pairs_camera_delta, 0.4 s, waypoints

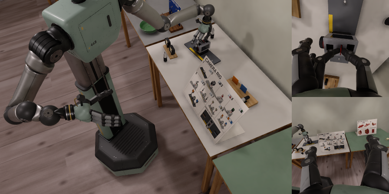R -130 35 969, 95 -14 26, 28 75 -60, 126, tips 0 -75 145, 23 74 147, 0 74 147, -23 74 147. L 407 -401 1749, 4 64 77, 87 -40 29, 0, tips 0 11 144, 23 -77 145, 0 -7 146, -23 -78 145. Base. Camera 2082, -11 -60 -79

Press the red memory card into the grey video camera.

R: position x=+0 y=+0 z=+0 | L: position x=-2 y=-9 z=-12 rotation rx=-0.1 ry=-0.7 rz=-0.7 grip=+34 thumb thumb_x=+0 thumb_y=+18 thumb_z=+1 index index_x=+0 index_y=-19 index_z=-11 middle middle_x=+0 middle_y=-18 middle_z=+0 ring ring_x=+0 ring_y=-18 ring_z=-10 | base forward=+0 left=+0 turn_left=+0.0
